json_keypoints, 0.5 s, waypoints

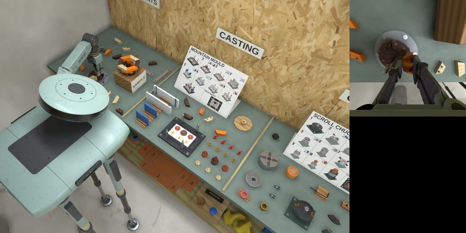R 545 468 99, 0 0 -100, 0 -100 0, 22. Base. Camera -159 -649 1318, 49 33 -81, 62 -78 5
{"arm": {"points": [545.2, 468.1, 218.9, 545.2, 488.7, 98.8, 545.1, 447.1, 98.9]}, "base": [0.0, 0.0, 0.000]}

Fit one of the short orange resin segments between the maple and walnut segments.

{"arm": {"points": [545.6, 467.9, 208.2, 545.8, 483.9, 88.2, 545.7, 451.7, 88.2]}, "base": [-0.1, 0.0, 0.000]}
